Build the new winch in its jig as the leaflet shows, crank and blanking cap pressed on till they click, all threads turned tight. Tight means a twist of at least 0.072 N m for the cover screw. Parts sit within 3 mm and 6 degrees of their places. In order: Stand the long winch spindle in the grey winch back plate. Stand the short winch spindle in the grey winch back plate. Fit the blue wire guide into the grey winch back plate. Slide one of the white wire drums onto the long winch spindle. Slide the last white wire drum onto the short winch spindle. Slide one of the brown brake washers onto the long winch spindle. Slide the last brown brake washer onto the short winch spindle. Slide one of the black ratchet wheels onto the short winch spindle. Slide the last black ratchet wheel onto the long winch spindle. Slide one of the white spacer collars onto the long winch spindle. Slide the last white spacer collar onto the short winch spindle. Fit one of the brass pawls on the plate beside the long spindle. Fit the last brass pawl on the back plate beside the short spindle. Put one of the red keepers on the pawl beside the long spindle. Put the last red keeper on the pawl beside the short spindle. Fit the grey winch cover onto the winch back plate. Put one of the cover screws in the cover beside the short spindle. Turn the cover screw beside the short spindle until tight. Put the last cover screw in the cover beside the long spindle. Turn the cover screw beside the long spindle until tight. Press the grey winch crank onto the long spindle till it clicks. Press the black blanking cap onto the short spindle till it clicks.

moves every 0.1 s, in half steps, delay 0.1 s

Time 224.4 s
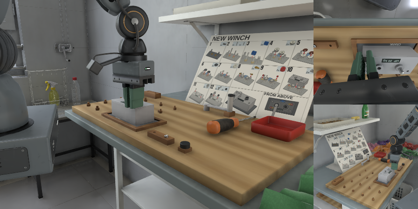C514 R484533394500600500438500579008e428423379

R495500512500612500500
R497500511500612500500
R499500511500606500510
R500500506502566499506
R501500502502524501500
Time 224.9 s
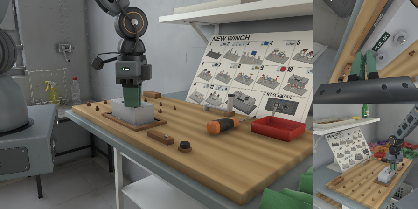C514 R483533397500600500525500597009e428423379

hold
R500500500500500500500
R500500500
hold
hold
hold
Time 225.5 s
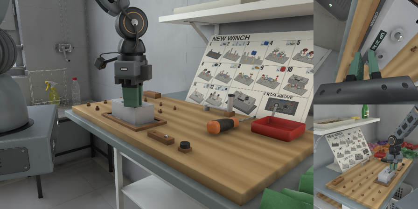C514 R483533397500600500527500596014e428423379

hold
R501500496500452500500
R499500490500404500500
R501500487500388500500
R503500489500386500500
R506500492500388500500
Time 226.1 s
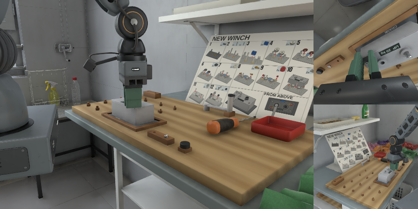C514 R484534395500600500451500587014e428423379

R508500491500388500500
R510500493499386498500
R511500495499384498500
R510500499500386500500
R511500501500386500500
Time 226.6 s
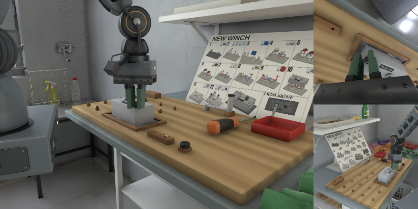C514 R486534393500600500400500498014e429423379

R511500503500388500500
R512500505500388500500
R509500508500386500500
R507500509499384498500
R505500509499386498500
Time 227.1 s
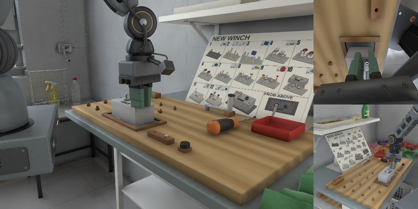C514 R489534395500600500454500411014e432424379

R503500510500396500486
R502500508500436500500
R501500502500478500500
hold
hold
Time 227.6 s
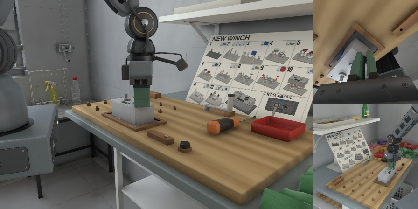C514 R489534396500600499503499400008e432424380

hold
R499500498500508500500
R498500494500548500500
R497500490500590500500
R495500489500610500500
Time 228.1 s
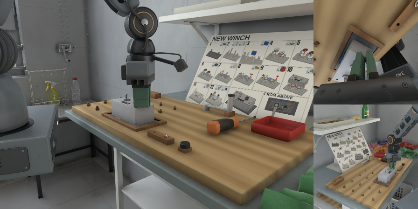C514 R489534395500600499467500406008e432424380

R493500491500612500500
R491500492500612500500
R490500495500612500500
R489500497500614500500
R489498499500614500500
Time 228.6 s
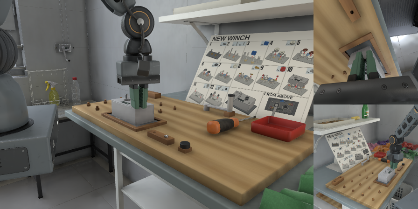C514 R487534393500600499401500483008e430423379

R490498501500614500500
R491500505502614499500
R490500507502612499500
R492498509500614500500
R495498510501614502500
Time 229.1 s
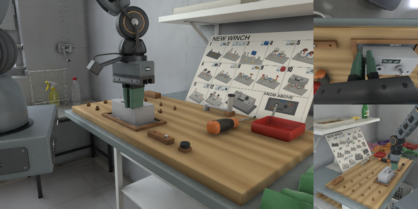C514 R484534394500600499438501578008e428423379

R497500511500614500500
R499500511500614500500
R501500510502606499510
R502500506502566499506
R501500502500524500500
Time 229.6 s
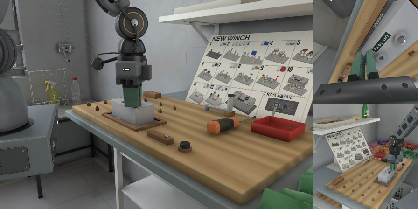C514 R483534397500600500525500597012e428423379

hold
R500500500500492500500
R505500496500450500500
R510500493500408500500
R513500494500390500500
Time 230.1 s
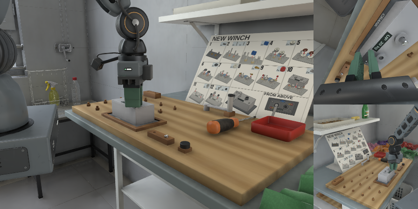C514 R485534396500600500492500600014e429423379

R512500499500392500500
R507500502500434500500
R502500501500476500500
hold
hold
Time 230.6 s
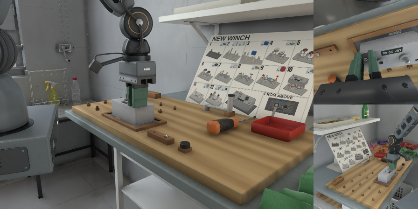C514 R486534396500600500443500582014e430423380

R500500500500502500486
hold
hold
hold
hold
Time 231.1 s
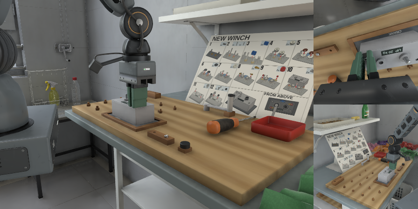C514 R486534396500600500444500583008e430423380

hold
R500500500500504500500
R500500500500524500500
R500500500500544500500
R500500500500488500500
hold
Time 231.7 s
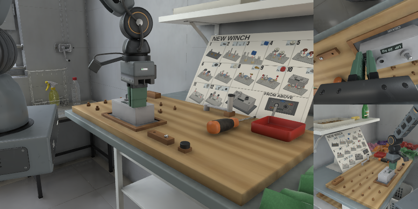C514 R486534396500600500457500590008e430423380

hold
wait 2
R500500500500500500510
R500500500500500500506
hold
hold
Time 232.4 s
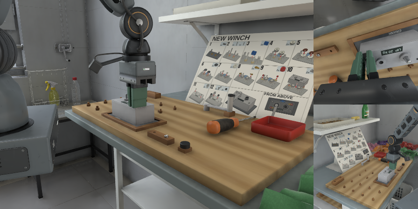C514 R486534396500600500445500584014e430423380

R497500497500498500500
R489500491500496500500
R484498488500482500500
R493498490500448500500
R504500493500420500500
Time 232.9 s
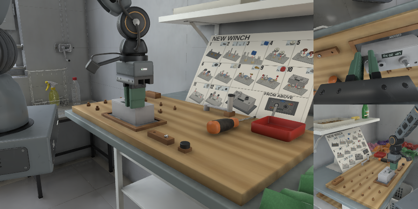C514 R484533394500600500436500577014e428423379

R509500495500410500500
R509500495500406500500
R510500497500406500500
R510500499500408500500
R509500502500410500500
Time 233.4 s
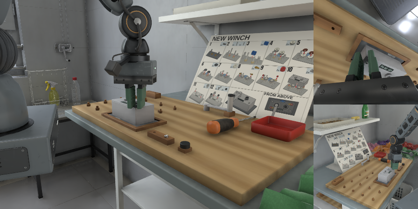C514 R486533393500600500400500502014e430423379

R507500502500422500486
R504500501500458500500
hold
hold
R500500500499500498500
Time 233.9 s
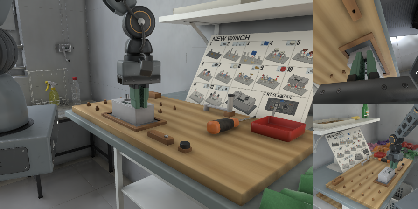C514 R487533394499600500409499459008e431423379

hold
R498500501500516500500
R496500499500554500500
R491500498500586500500
R490500501500598500500
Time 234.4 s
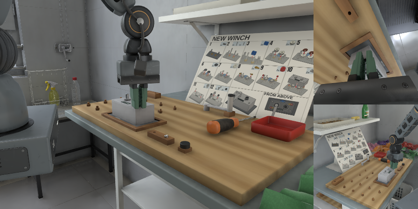C514 R487533393500600500401500484007e429423379

R490500501501600502500
R490500503501600502500
R491500505500602500500
R491500507500600500500
R494500508501602502500
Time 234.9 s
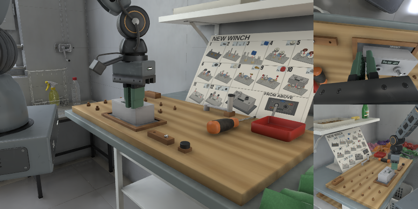C514 R484533394500600500429501570008e428423379

R496500509501602502500
R499500511500602500500
R499500511500600500500
R500500508500584500500
R501500504502546499500
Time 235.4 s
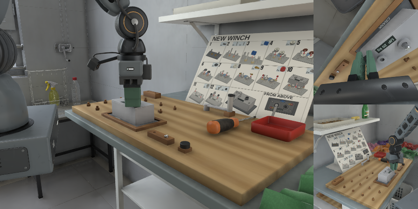C514 R483533397500600499514501599008e428423379

R501500502
R500500500500502500500
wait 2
R500500500500500500510
R500500500500500500506
hold
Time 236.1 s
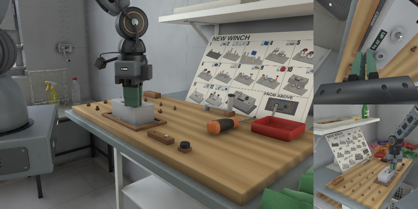C514 R483533397500600500527500596008e428423379

hold
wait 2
R500498500
R500492500
R503484495500492500500
R512478484500474500500
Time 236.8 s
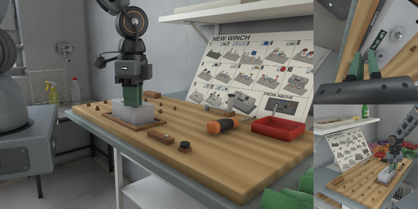C514 R483532397500600500526500597014e426422379

R525482470500454500500
R537498456500430500500
R543512448500414500500
R544520444500410500500
R545524441499408498503
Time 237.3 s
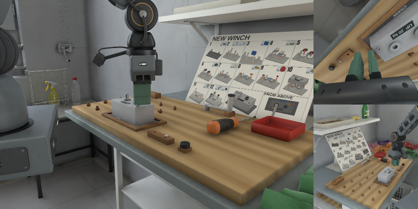C514 R492531386500600500468499595014e433424376

R546524443499408498500
R545524446499412498500
R537524454498426499500
R528522467498444499500
R517518480500466500500
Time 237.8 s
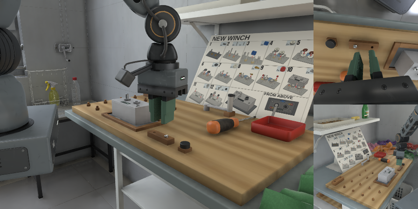C514 R503538372500600500411500545017e444429373

R507514490500484500500
hold
hold
hold
R501508502
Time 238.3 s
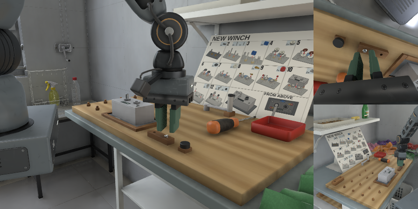C514 R505540371500600500406500535017e446430372

R501518502
R500518500
R500514500
hold
hold
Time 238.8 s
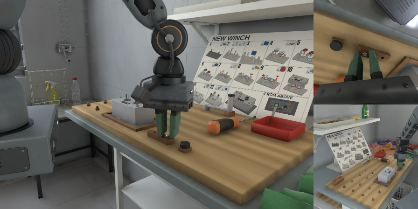C514 R505543371500600500406500535017e449431372

R500502500500500500483
hold
hold
hold
hold
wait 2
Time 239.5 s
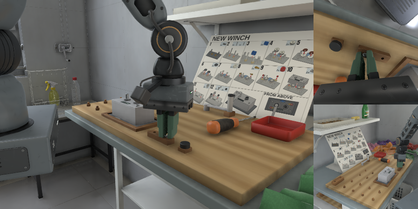C514 R505543371500600500406500535008e449431372

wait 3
R500492500
R499480502500496500500
R490466515500478500500
R480460533500458500500
R471462550500436500500
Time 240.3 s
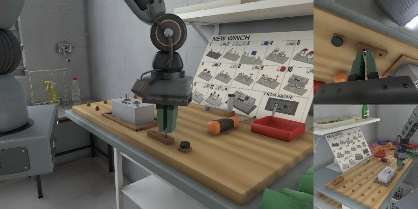C514 R503538373500600500403500524008e443428374

R463470561500422500500
R459474566500414500500
R457476567500412500500
R457478567502412501500
R459480566502414501500
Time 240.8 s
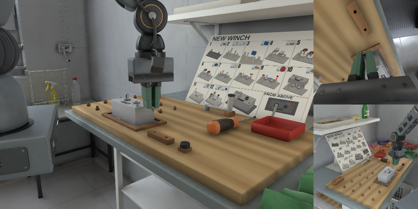C514 R493530390501600499414500450008e430423378

R459480566501414502500
R459480568500412500500
R459482566500414500500
R459484566502414501500
R461492565502416501500
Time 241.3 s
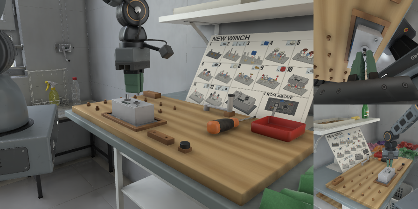C514 R481525408501600499479499402008e422421380

R463504561501420502500
R472518546500438500500
R482528530502462499500
R492526515502482501500
R497520505
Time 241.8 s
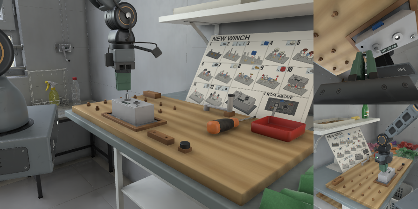C514 R473529420500600500535500406008e423422384

R500510500500500500500
hold
hold
R502502499
R502504501
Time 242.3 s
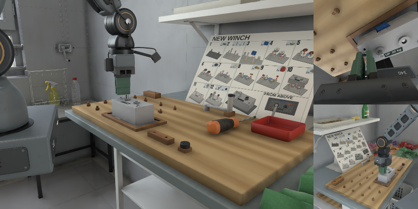C514 R473531421500600500535500406008e424422385

R502506501
R500508500
hold
hold
R500504500
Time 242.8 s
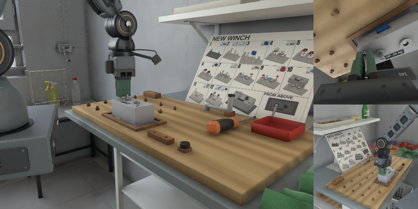C514 R474532421500600500535500406008e425423385

R500506500
R500506500
hold
hold
R499500504500546500500
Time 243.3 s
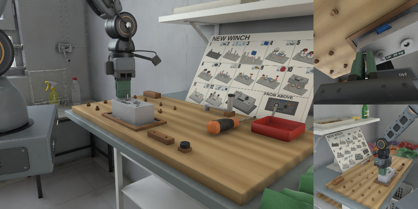C514 R474533421500600500535500406008e426423386

R499500511500594500500
R501500512500610500500
R503500512500610500500
R505500511500612500500
R507500510500612500500
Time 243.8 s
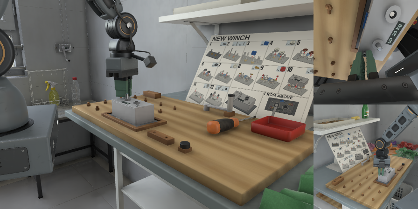C514 R474533423500600500443500418008e426423387

R509500508500612500500
R510500507500612500500
R512500505500612500500
R513500502500610500500
R512500499502610499500
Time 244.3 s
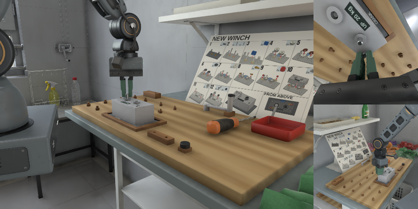C514 R476533425500600499400500510008e428424388

R512500497502610499500
R511500495500612500500
R510500493500612500500
R508500491500610500500
R505500490500612500500
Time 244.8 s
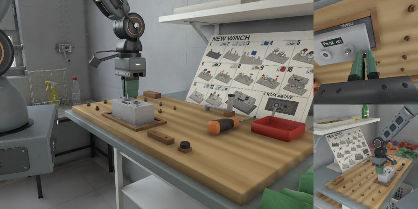C514 R479533423500600500459500591008e429424388

R504500491500612500500
R501500489500604500510
R502500493500564500506
R501500498500522500500
hold
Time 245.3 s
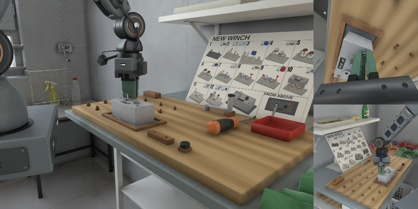C514 R479533421500600500529500596013e429424387

hold
hold
R500500500499492498500
R501500504499456498500
R501500510500416500500
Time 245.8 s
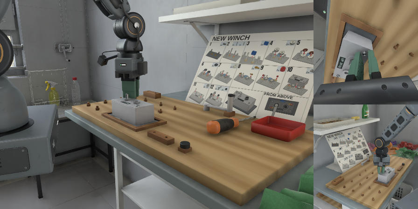C514 R479533421501600500515500599014e429424387

R499500511500396500500
R497500511500392500500
R495498510500394500500
R494500508500394500500
R491500507500394500500
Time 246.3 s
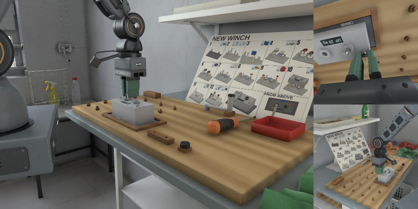C514 R478533424500600500425500566014e429424388

R491500505500400500486
R494500502500438500500
R498500501
hold
hold
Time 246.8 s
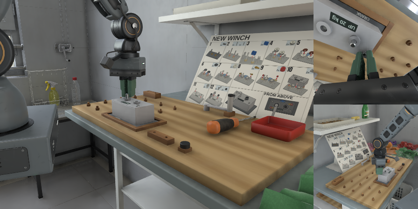C514 R477533425500600500403500524008e429424388

hold
R502500499500508500500
R506500498500544500500
R509500495500584500500
R509500493500604500500
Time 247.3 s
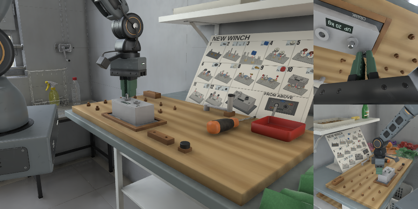C514 R478533424500600500416500554008e429424388

R508500491500606500500
R505500490500606500500
R504500491500608500500
R501500489500606500500
R499500490500598500510
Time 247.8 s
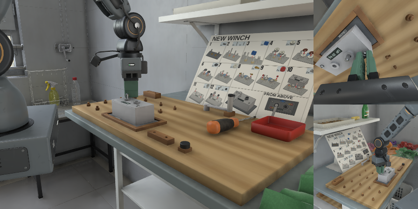C514 R479533422500600500501500600008e429424387

R500500494500562500506
hold
R500500500500504500500
hold
hold
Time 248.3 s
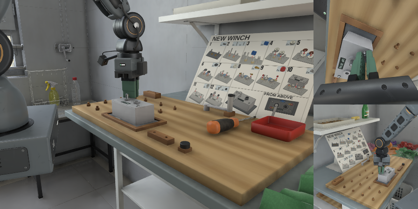C514 R479533421500600500529500596008e429424387

hold
hold
R501500502500492500500
R502500506500452500500
R500500508500412500500
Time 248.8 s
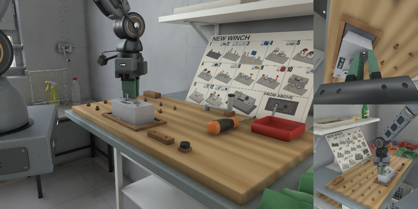C514 R479533421500600500514500599014e429424387

R499500511500394500500
R497500511500388500500
R495500510500390500500
R492500509500390500500
R491498507500388500500
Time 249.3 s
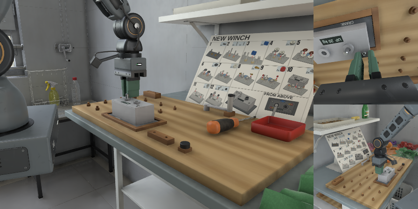C514 R478533424500600500422500563014e429424388

R491498505500388500500
R488500501500390500500
R487500499500390500500
R489500497500388500500
R490500495502388499500
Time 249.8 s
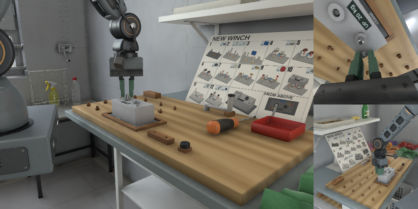C514 R475533424500600500407500463014e428424388

R492500494502390499500
R493500491500388500500
R495500491499388498500
R497500488500390500500
R499500488500390500500
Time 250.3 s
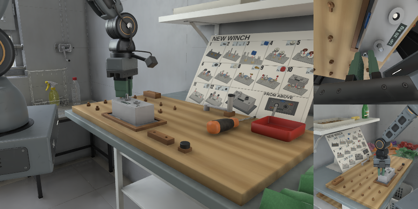C514 R473533422500600500486500401014e426423386

R501500489500396500486
R500500494500434500500
hold
hold
hold
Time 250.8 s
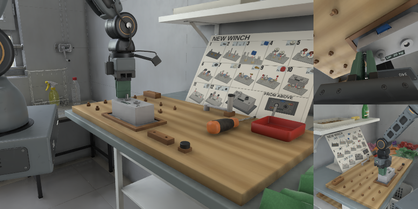C514 R474533421500600500535500406008e426423386

hold
R499500504500546500500
R499500511500592500500
R501500512500610500500
R503500512500612500500
R505500511500610500500
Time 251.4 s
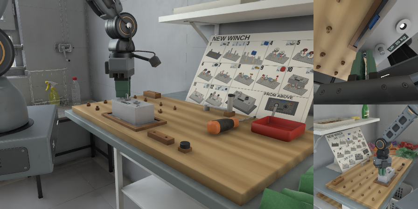C514 R473533423500600500471500404008e426423387

R507500510500612500500
R509500508500612500500
R510500507500612500500
R512500505500612500500
R513500502500610500500
